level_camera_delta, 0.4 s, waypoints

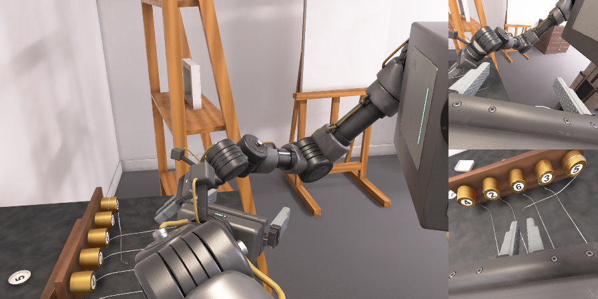R -160 494 778, -75 66 -2, -3 0 100, 14. L 25 315 518, 39 19 90, 91 6 -40, 110. Base. Camera 621, -1 39 92, 100 3 0

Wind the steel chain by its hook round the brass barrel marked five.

R513496502500497499500 L500500500 B500500500
